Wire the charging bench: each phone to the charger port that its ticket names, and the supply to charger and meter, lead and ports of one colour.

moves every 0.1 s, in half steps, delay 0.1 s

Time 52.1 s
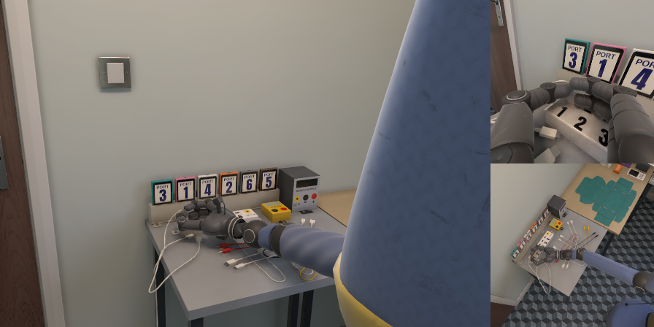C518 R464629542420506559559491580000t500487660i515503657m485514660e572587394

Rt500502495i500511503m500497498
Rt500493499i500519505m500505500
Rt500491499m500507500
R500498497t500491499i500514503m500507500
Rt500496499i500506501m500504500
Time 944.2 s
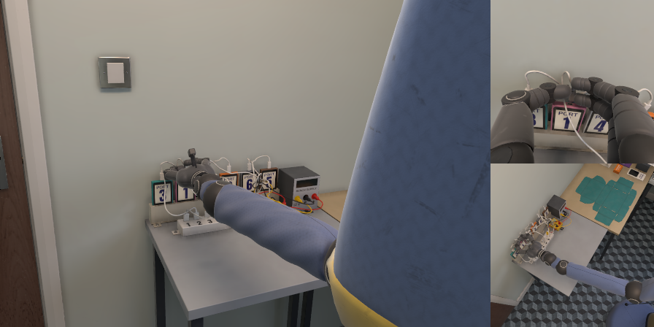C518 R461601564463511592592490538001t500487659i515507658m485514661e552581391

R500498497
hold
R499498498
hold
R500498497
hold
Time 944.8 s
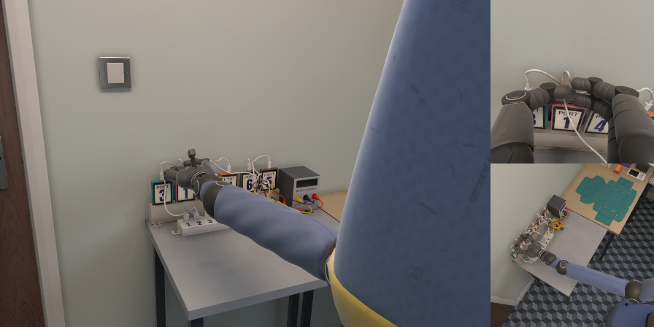C518 R461601564463511592592490538001t500487659i515507658m485514661e552581391

hold
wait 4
R500488497
R500480497
R499470498504498502500
R498464501510498503500
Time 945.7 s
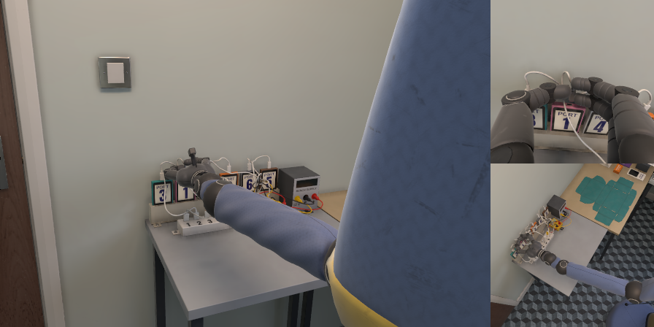C518 R461599564463511592592490538001t500487659i515507658m485514661e552581391

R500460510513498505500
R500464517512496506500
R498472518509496506500
R494480516507498503500
R493488510
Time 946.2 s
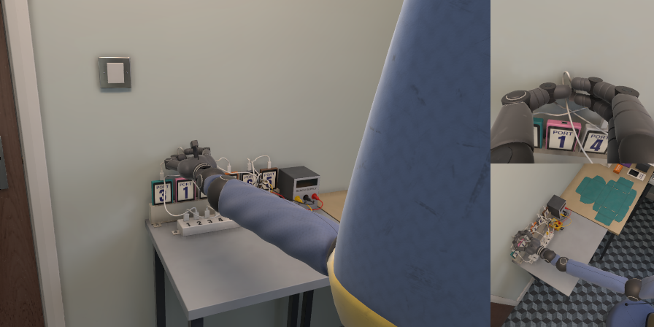C518 R460592568460501592591490540001t500487659i515507658m485514661e553580395

R495492506
R498494501
hold
hold
hold
R500496500
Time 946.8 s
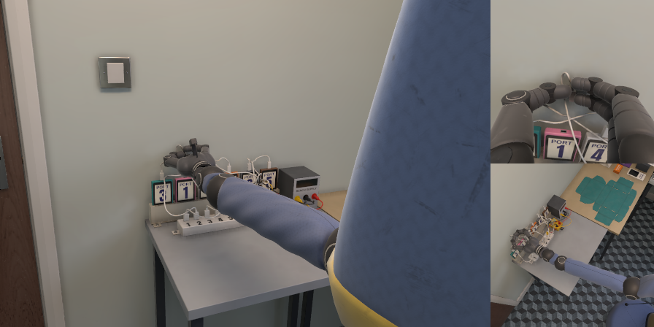C518 R460591569460500592591490540001t500487659i515507658m485514661e553580396

R498496504500498500500
R496496505
R496496505
hold
R498496501503500500500
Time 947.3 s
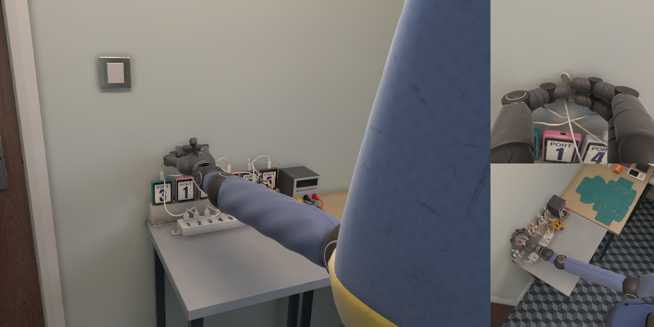C518 R459591571460501591591490540001t500487659i515507659m485514661e553579398

hold
hold
R498496501
hold
hold
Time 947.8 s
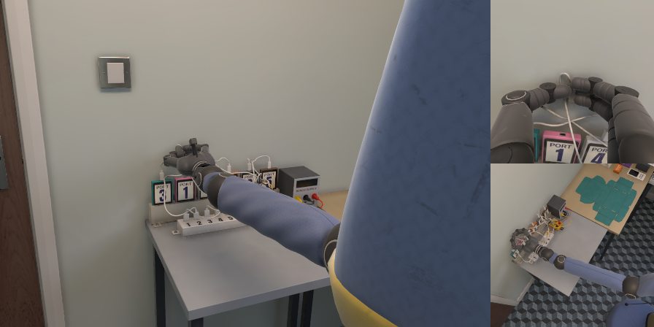C518 R459591571460500592591490540001t500487659i515507659m485514661e553579398

hold
hold
R497496500501496502500t500508495m500490496
R497496502505492504500t500507496i500502501m500492497
R498496504505490504500t500506497
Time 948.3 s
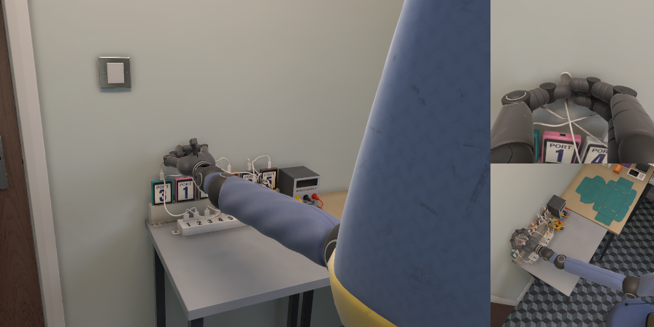C518 R459591571457497590590490543000t500487659i515504657m485514661e554579399

R499498506t500505498i500503502m500493498
R498496504t500504498m500494498
R496496505i500502502
R495496506t500503498i500502501
hold
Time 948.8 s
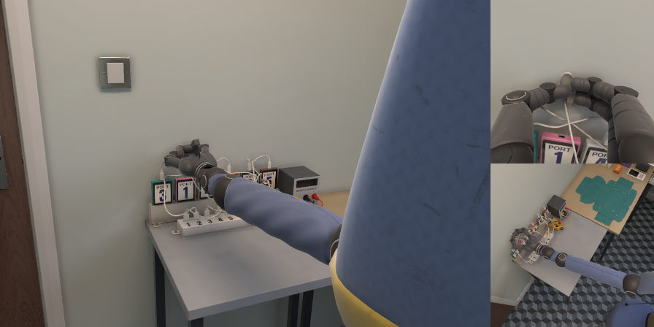C518 R459591571455497589589490544001t500487659i515506658m485514660e555579401

hold
Rt500503499m500495499
hold
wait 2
Ri500502501
hold
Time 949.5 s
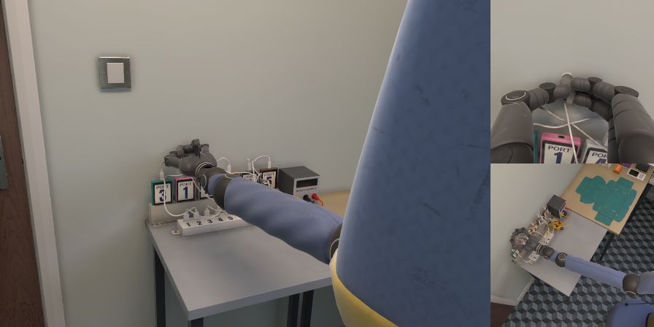C518 R459591571455497589589490544001t500486659i515506658m485513660e555579401

hold
R495496506503498500500t500505498i500500501m500494499
R493496507t500508496i500498499m500491497
Rt500510495i500497499m500490497
hold
R495496506
R496496505
hold
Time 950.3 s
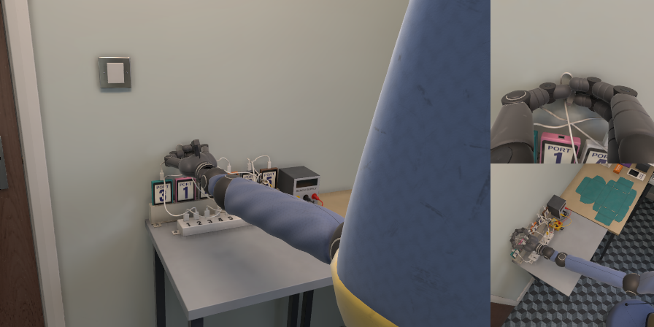C518 R459591571455497589589490544000t500487659i515504657m485514660e555579401

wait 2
R498496504
R499496498
R501496494
R505496487
R507496483
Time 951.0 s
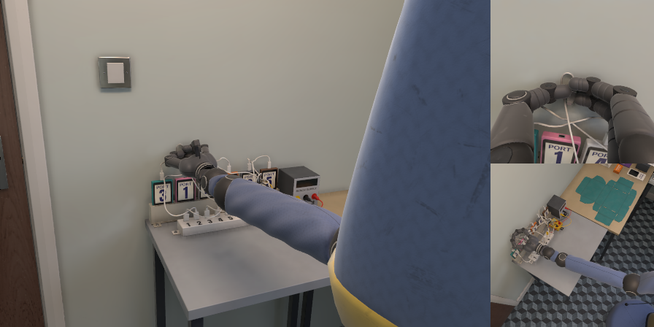C518 R459591571455496589589490545000t500488659i515504657m485514662e556580400

R506494484i500499499m500488494
hold
hold
hold
hold
R505498489
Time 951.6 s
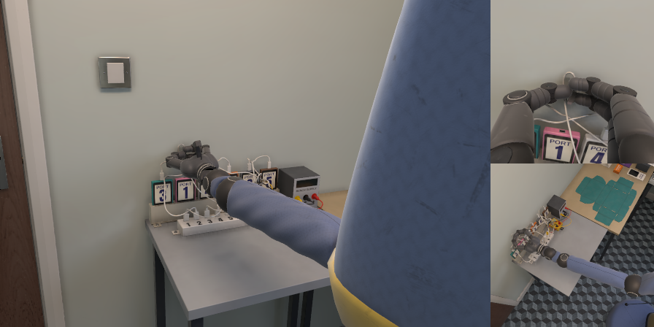C518 R460591569455496589589490545000t500488659i515503657m485515662e557581398

R509498479
R516498464
R522496452
R529500438500500497500
R538504426499500496500
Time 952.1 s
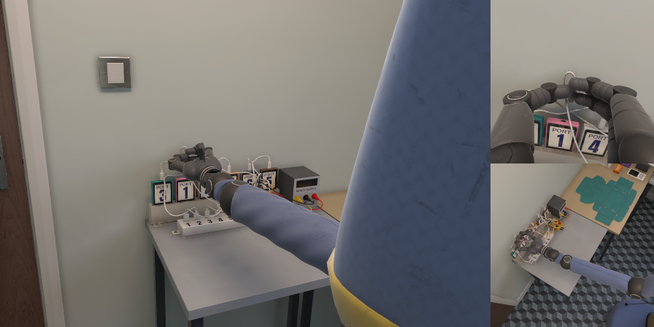C518 R464591561455497589589490545000t500488659i515503657m485515662e562585388

R548508416499500491500
R554512410495502486500
R560516405492502481500e558524417
R567520408489500478500e564522420
R574524418488500469500e566518431
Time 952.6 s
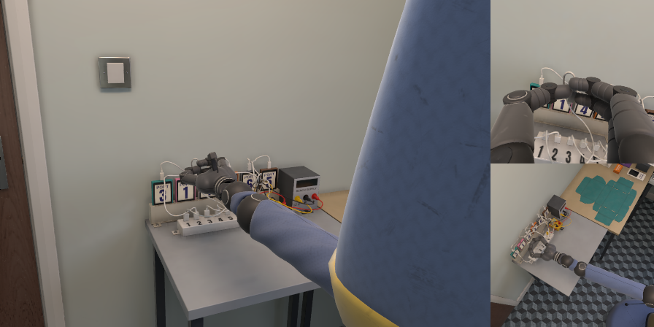C518 R477595539455507589587481545000t500488659i515503657m485515662e576592365

R579526429485498462500
R583526444480496455500
R586530456477494450500
R587532463473492448500
R589534466470492448500
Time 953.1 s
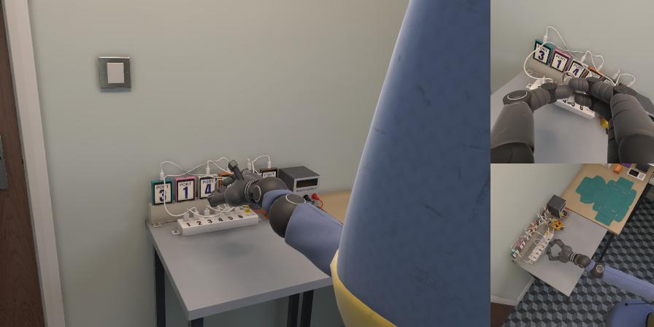C518 R499604523460538584574459553000t500488659i515503657m485515662e592595356

R588532469468488449500
R588534469466486453500
R589534476466484456500
R584534484464482459500
R580534492462478461500
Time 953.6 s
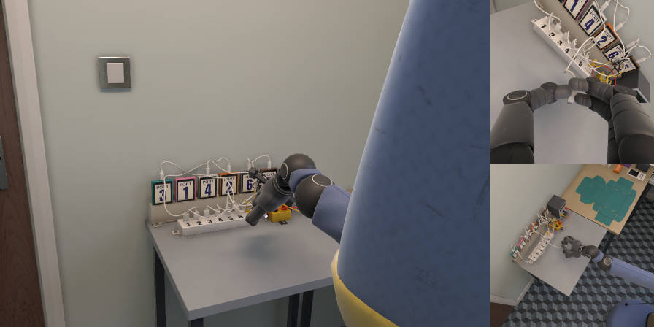C518 R522614515475572564546451574000t500488659i515503657m485515662e606595365

R578536499462476463500
R577538504461472466500
R573538507459468470500
R572538505459466473500
R571538506460466475500
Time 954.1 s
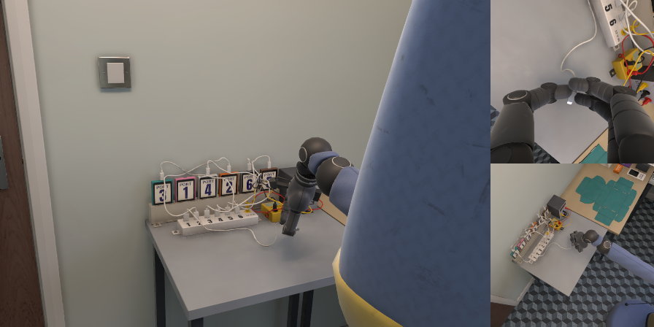C518 R542625514487594532513470595000t500488659i515503657m485515662e594594375

R571538506465466478500
R570536509470470482500
R563536506479476488500
R558534505486480490500
R550530504491484494500
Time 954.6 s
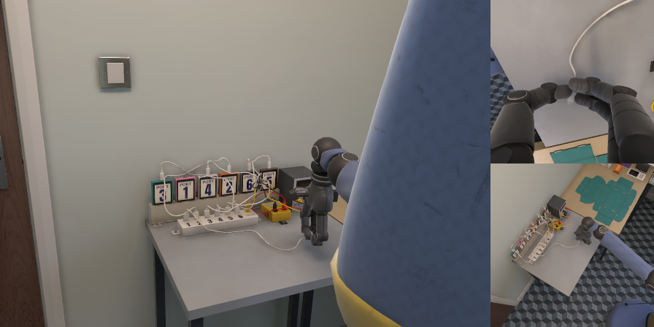C518 R560636515498600504484495599000t500488659i515503657m485515662e591591386

R542524504495490496500
R530516501498494497500
R519510499499496498500
R509502499
hold
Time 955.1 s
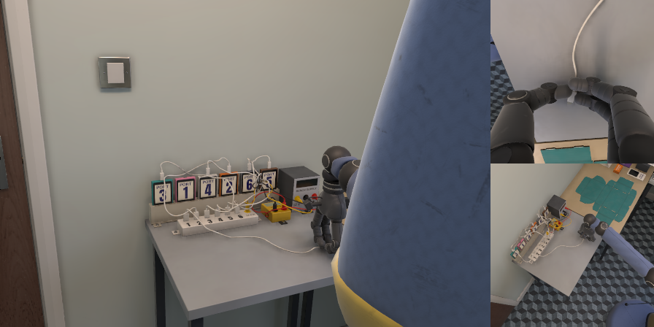C518 R569642516500600500476500597000t500488659i515503657m485515662e592591388

hold
R503498498
R508498497
R511496495
R511496495
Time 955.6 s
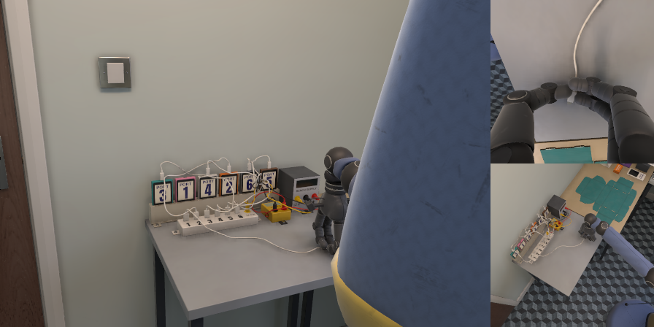C518 R570642516500600500477500597000t500488659i515503657m485515662e593591387

R511496495
R511496495
R511496495
R511496495
R511496495
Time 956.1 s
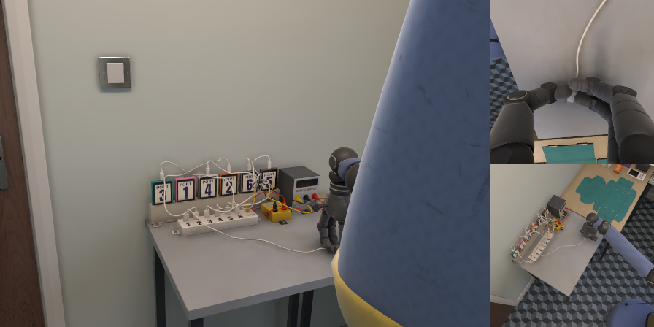C518 R573642515500600500476500597000t500488659i515503657m485515662e593592386

R511496495
R512496496
R512496496
R511498495
R511498495
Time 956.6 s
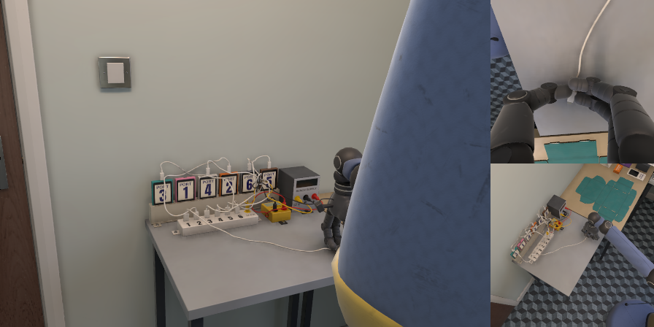C518 R576642514500600500477500597000t500488659i515503657m485515662e594592385

R513496494
R513496494
R511496495
R511496495
R514496495
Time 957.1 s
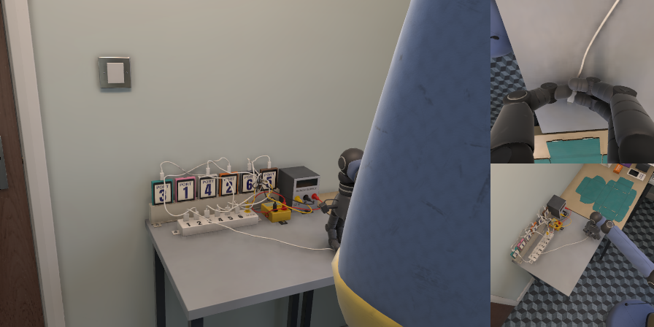C518 R579642513500600500476500597000t500488659i515503657m485515662e594592384

R513498494
R511498495
R511496495
hold
hold
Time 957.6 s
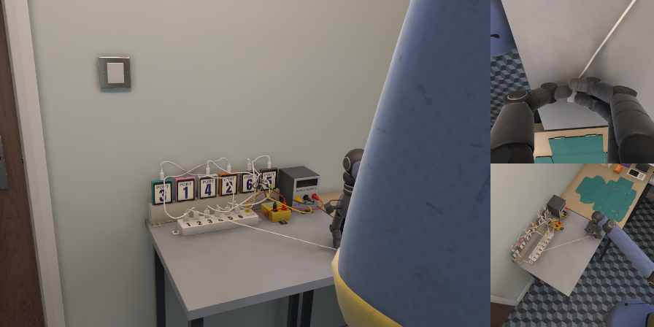C518 R582642513500600500476500597000t500488659i515503657m485515662e595592383

R499498498
hold
hold
R500496497
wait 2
R488496501500522500500
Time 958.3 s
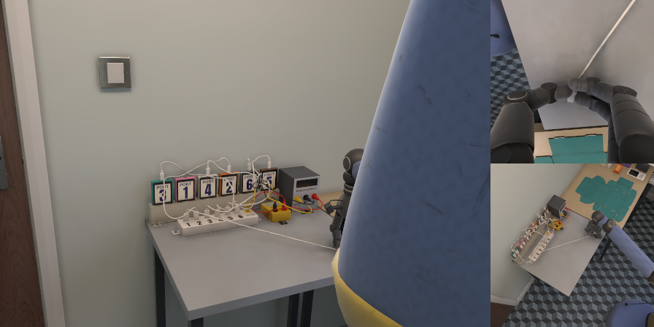C518 R582642513500600500476500597000t500488659i515503657m485515662e595592383

R476496505500546500500
R469498505500560500500
R471502504500562500500
R481502501500540500500
Rt500506496i500499500m500490495
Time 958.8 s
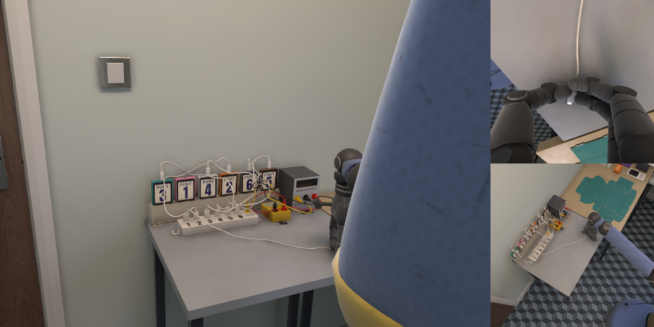C518 R575642514500600500521500598000t500488659i515503657m485515662e597592386

Rt500502499m500497499
Rt500499500i500501500m500501500
Rt500498500i500503500m500502500
Rt500496500i500504500m500504500
Rt500495500i500505500m500505500
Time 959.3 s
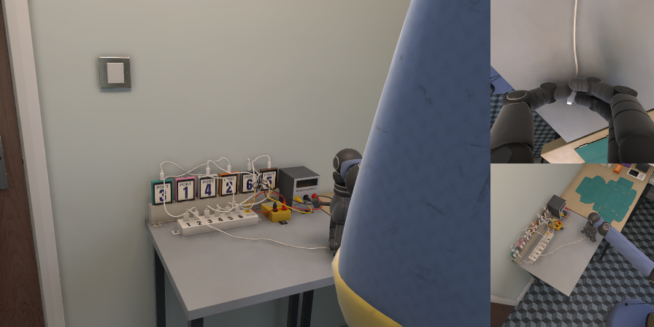C518 R575642514500600500521500598002t500486659i515505657m485516662e597592386

R500498497500502500500t500492500i500512502m500506499
Ri500512502m500503498
Ri500510503
Ri500506502
Rm500499499
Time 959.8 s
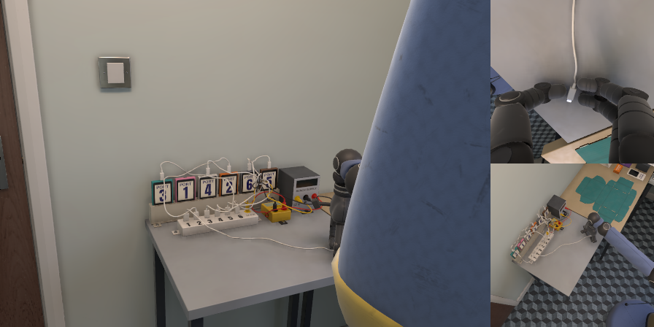C518 R575643514500600500522500598018t500479659i515518660m485521660e597592386

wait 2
R499494498
R499492498
R499482498
R500470497
R500458497
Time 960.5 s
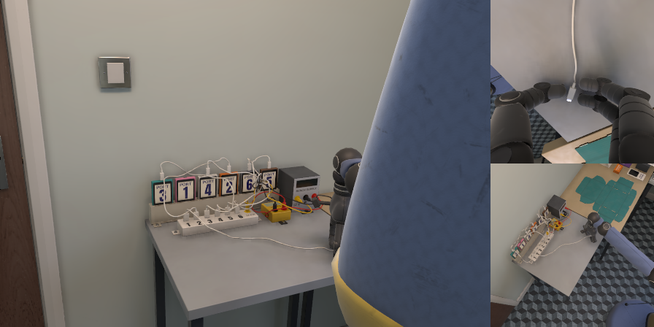C518 R575640514500600500522500598019t500478659i515520660m485520660e597592386

R500454497
R502468499
hold
R500496497
hold
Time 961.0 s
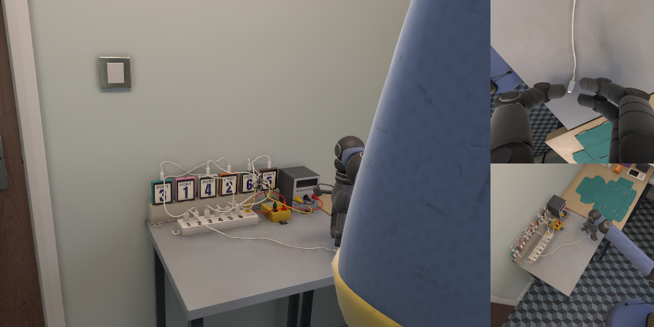C518 R575634514500600500522500598019t500478659i515520660m485520660e597592387

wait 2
Rt500497503i500503503m500503503
Rt500483513i500518513m500517513
Rt500461520i500543520m500543520
Rt500444516i500558516m500558516
Rt500447505i500552505m500552505
Rt500469499i500531498m500531498
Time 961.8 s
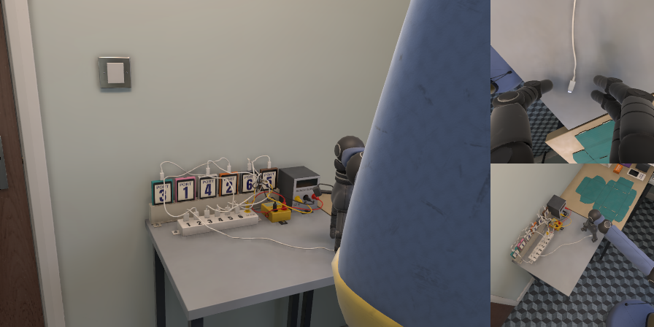C518 R575634514500600500522500598130t500424680i515576681m485576681e597592387

Rt500484496i500514497m500514497
Rt500494498
hold
Rt500508500i500492500m500491500
Rt500512500i500488500m500488500
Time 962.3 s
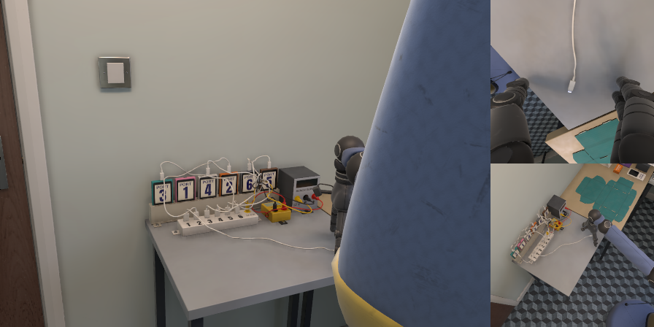C518 R575634514500600500522500598152t500408677i515590678m485590678e597592387

Rt500512500i500489500m500489500
Rt500509499i500490499m500490499
Rt500507500i500490500m500489500
Rt500506500i500489500m500489500
Rt500506500i500489500m500488500
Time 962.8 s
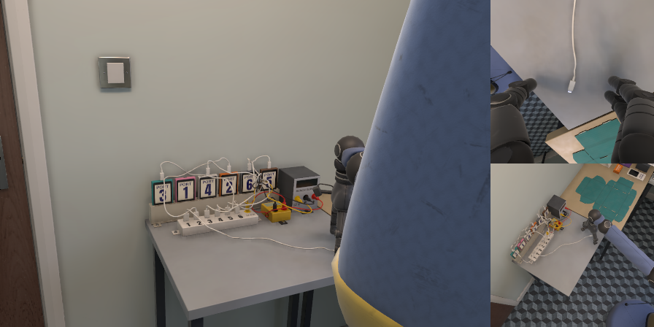C518 R575634514500600500522500598123t500425677i515571678m485570678e597592387

Rt500507500i500489500m500489500
Rt500507500i500489500m500489500
Rt500508500i500489500m500488500
Rt500508500i500489500m500488500
Rt500509500i500488500m500488500
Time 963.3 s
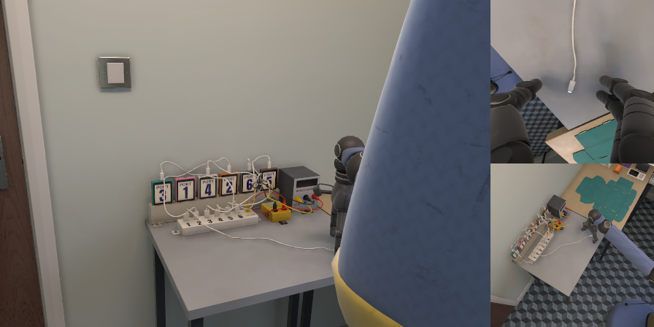C518 R575634514500600500522500598093t500437677i515553678m485552678e597592387

Rt500509500i500488500m500488500
Rt500509500i500488500m500488500
Rt500509500i500488500m500488500
Rt500511500i500488500m500488500
Rt500511500i500487500m500488500
